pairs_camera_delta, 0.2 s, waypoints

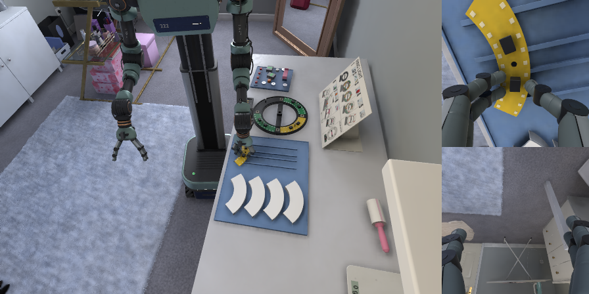R -423 49 1283, 5 95 29, 100 -3 -8, 126, tips 0 -75 146, 12 74 147, -12 74 147. L 114 35 1370, 9 63 77, 89 30 -35, 24, tips 0 21 146, 12 -20 146, -12 -20 146. Base. Camera 1121, -8 -63 -77

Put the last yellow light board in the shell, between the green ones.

R: position x=+0 y=+0 z=+0 index index_x=+0 index_y=+0 index_z=+0 middle middle_x=+0 middle_y=+0 middle_z=+0 | L: position x=+0 y=+0 z=+0 rotation rx=-0.1 ry=+0.0 rz=+0.0 grip=-2 thumb thumb_x=+0 thumb_y=-3 thumb_z=+0 index index_x=+0 index_y=+2 index_z=+0 middle middle_x=+0 middle_y=+2 middle_z=+0 | base forward=+0 left=+0 turn_left=+0.0
